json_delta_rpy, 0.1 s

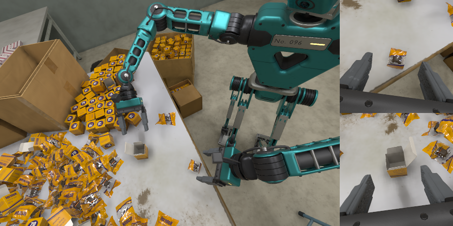R 522 -465 840, 66 39 -64, 51 -86 0, 80. L 550 -170 822, 7 -70 -71, -100 -10 0, 79. Camera 701 -123 1378, -45 -37 -81, -42 89 -17

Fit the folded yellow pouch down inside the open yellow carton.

{"right": {"position": {"x": 1.0, "y": 1.4, "z": -7.8}, "rotation": {"roll": 0.2, "pitch": -0.1, "yaw": 0.3}, "grip": 0.77}, "left": {"position": {"x": -1.8, "y": -0.7, "z": -5.9}, "rotation": {"roll": 0.1, "pitch": 0.0, "yaw": 1.7}, "grip": 0.65}}
